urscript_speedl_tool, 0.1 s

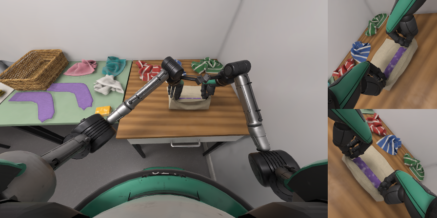R 223 447 381, 6 97 -22, -25 23 94, 0, tips 15 52 119, 21 55 125, 4 56 125, -13 49 122, -28 51 109. L 66 445 377, -8 97 -21, -37 -23 -90, 0, tips 15 -48 121, 22 -57 126, 3 -53 125, -13 -48 122, -27 -50 109. Base. Head 0 52. Camera 1346, 0 82 57, 100 0 0

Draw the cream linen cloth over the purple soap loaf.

speedl(in_tool([-0.019, 0.081, -0.002, 0.39, -0.02, 0.00]), a=5) # right
rq_move(255) # right
set_thumb([0.000, 0.000, 0.000]) # right
set_index([0.000, 0.000, 0.000]) # right
set_middle([0.000, 0.000, 0.000]) # right
set_ring([0.000, 0.000, 0.000]) # right
set_little([0.000, 0.000, 0.000]) # right
speedl(in_tool([-0.028, -0.078, -0.001, -0.44, 0.03, -0.06]), a=5) # left
rq_move(255) # left
set_thumb([0.000, 0.000, 0.000]) # left
set_index([0.000, 0.000, 0.000]) # left
set_middle([0.000, 0.000, 0.000]) # left
set_ring([0.000, 0.000, 0.000]) # left
set_little([0.000, 0.000, 0.000]) # left
set_base([0.000, 0.000, 0.00])
set_head([0.00, 0.00])
